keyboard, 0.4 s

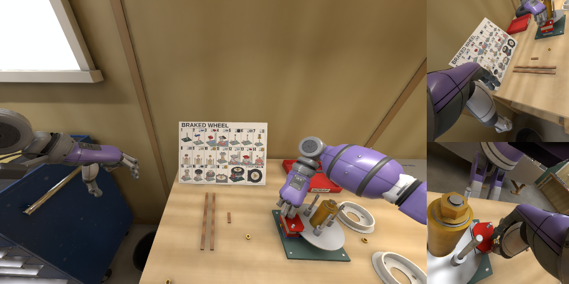R 254 457 278, 0 100 1, -68 0 -73, 4, tips 14 38 124, 24 58 126, 6 57 124, -10 40 64. L -263 305 267, 0 100 0, -72 0 -69, 75, tips 15 -2 125, 24 -92 126, 7 -92 126, -10 -40 66. Base. Head 1 33. Camera 1372, 0 54 84, 100 0 0

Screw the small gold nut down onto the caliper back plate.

R> f1 s1 e46 x4 index 0 -1 0 ring 0 0 -5 L> x1
